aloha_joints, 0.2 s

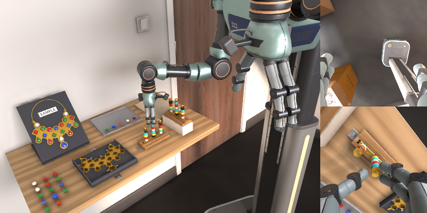R joints 1 -2 102 -2 -103 -70, 420 -227 111, 0 0 -100, 35 94 0, 17, tips 0 -18 146, 12 17 147, -12 17 147. L joints 16 99 128 -73 97 -52, 349 385 495, 0 0 -100, 0 -100 0, 126, tips 0 75 145, 12 -74 147, -12 -74 147. Torso joints 896. Base. Camera 630 745 739, -22 -84 -49, -95 29 -8
[0.282, 1.732, 2.243, -1.270, 1.694, -0.903, 1.00, 0.000, 0.075, 0.145, 0.012, -0.074, 0.147, -0.012, -0.074, 0.147, 0.011, -0.036, 1.781, -0.040, -1.791, -1.226, 0.14, 0.000, -0.018, 0.146, 0.012, 0.017, 0.147, -0.012, 0.017, 0.147, 0.896, 0.000, 0.000, 0.000]

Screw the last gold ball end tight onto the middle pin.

[0.283, 1.731, 2.243, -1.270, 1.695, -0.903, 1.00, 0.000, 0.075, 0.145, 0.012, -0.074, 0.147, -0.012, -0.074, 0.147, 0.015, -0.036, 1.778, -0.041, -1.791, -1.741, 0.14, 0.000, -0.018, 0.146, 0.012, 0.018, 0.147, -0.012, 0.017, 0.147, 0.896, 0.000, 0.000, 0.000]
